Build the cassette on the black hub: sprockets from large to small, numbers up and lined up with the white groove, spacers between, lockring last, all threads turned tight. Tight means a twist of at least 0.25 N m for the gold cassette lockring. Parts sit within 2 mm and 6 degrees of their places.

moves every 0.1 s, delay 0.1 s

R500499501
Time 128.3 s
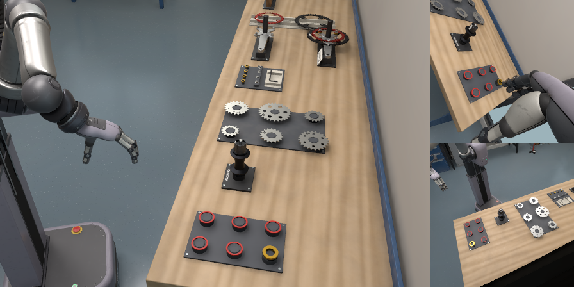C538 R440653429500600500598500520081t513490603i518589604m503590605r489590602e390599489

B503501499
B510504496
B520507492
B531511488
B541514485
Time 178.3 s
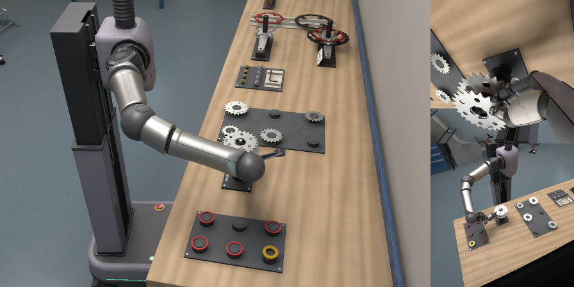C538 R516698487491500600497600499000t512535603i522543605m504544605r492536547e450659469

R501499502
hold
hold
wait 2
R499496501
R499493501
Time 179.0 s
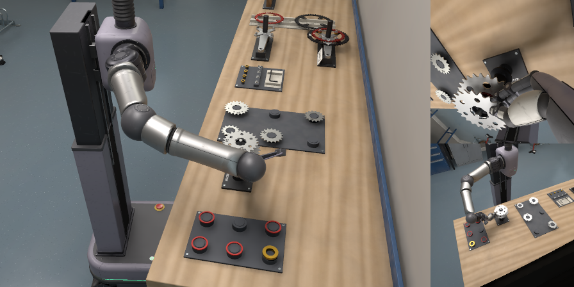C538 R516697487491500600497600499000t512535603i522543605m504544605r492536547e451659470

R499490502
R499490502
R500492501t503523488i495490495
R500495501
hold
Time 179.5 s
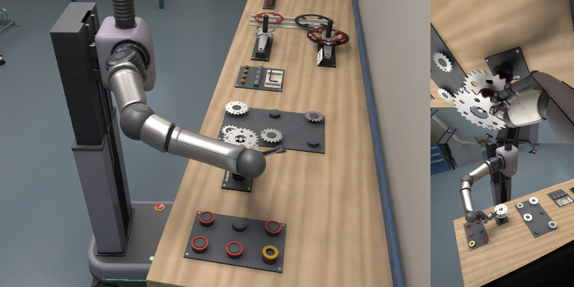C538 R516695487491500600497600499000t512535603i521543605m504544605r492536547e450659469

Ri498488494
hold
hold
R499500501498500498500i496490496
R499500501495501497500
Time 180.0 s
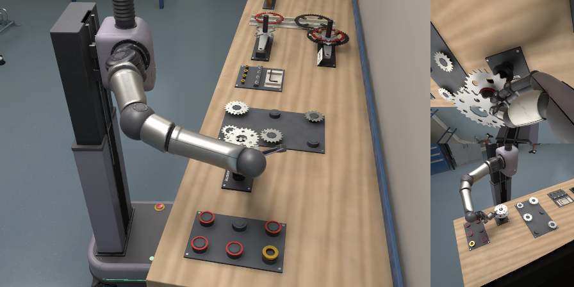C538 R516694487491500600497600499000t512534604i522542604m504544605r492536547e450659469

R499501501493502496500
R499501501493502497500
R500502501495502498500
R500503501497501499500
R500504501
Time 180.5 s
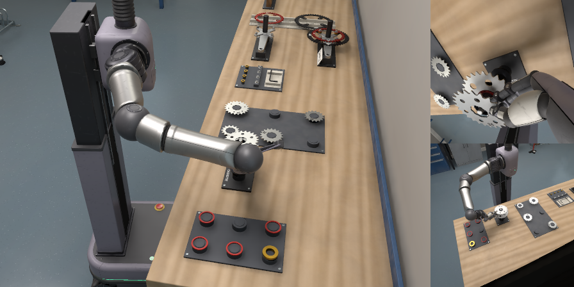C538 R516695487493508599501600492000t512534604i521542605m504544605r492536547e447659469

R500505501
hold
Rt504523488i495489495m500489494
hold
hold
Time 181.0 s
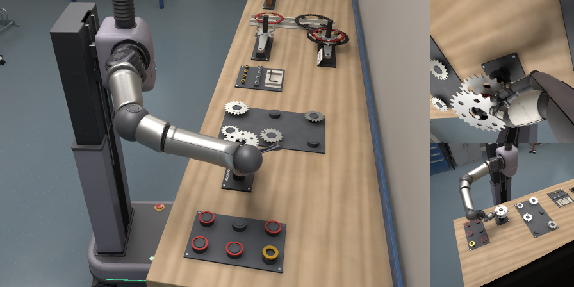C538 R516697487493509599501600491000t512534603i521543605m504544605r492536547e447659469

R498499500
R497499500i499486493m502491495
R497499500
hold
Rt502523488i497488494
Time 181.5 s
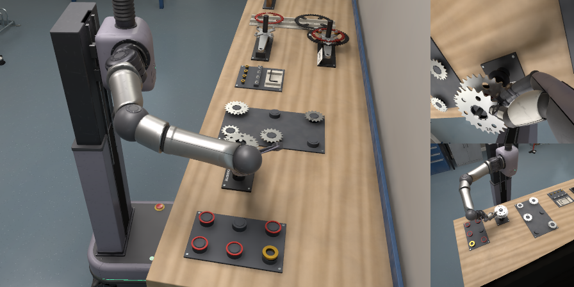C538 R516697487493509599501600491000t513534604i520543605m507543604r492536547e446659469

R500499501
hold
hold
R500499500t501513495i502493497m498496498
R500499499498500500500t500501500i501500500m500501500
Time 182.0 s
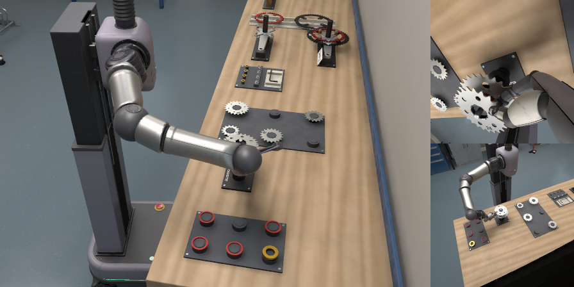C538 R516697487493509599501600491000t513534604i515542605m507542604r492536547e446659469

R499498497490500499500t500499500i500502500m501502500
R499497496480501499500t500498500i499503500m501503500
R499496494470502498500t500497500i498504500m501504500
R500495493463502498500t500492500i499509501m501509500r500499502
R500494493459502498500t500488500i501514500m501513500r500498505
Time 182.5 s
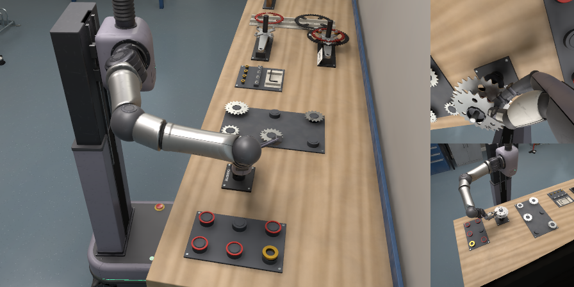C538 R516697485494530595502595470003t513530604i516546605m507547604r492536547e443658468

R500495494460503498500t500490500m500511500r500498506
R500501496469502499500i502509500r500499505
R501507497480502499500m499502500r500500504
R500513498
R500514496496500500500i501501500r500500502
